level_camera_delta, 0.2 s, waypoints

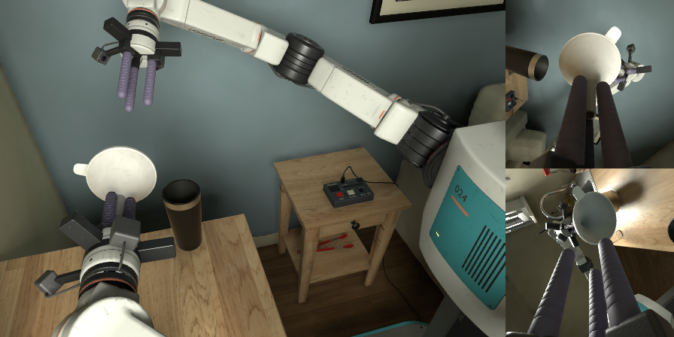R -218 344 614, 0 48 -88, -53 75 40, 36. L -206 417 417, -23 15 96, -49 -87 2, 16. Camera 740, 0 64 77, 100 0 0

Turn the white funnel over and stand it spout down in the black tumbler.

R498504486492498502500 L492502508514498502484
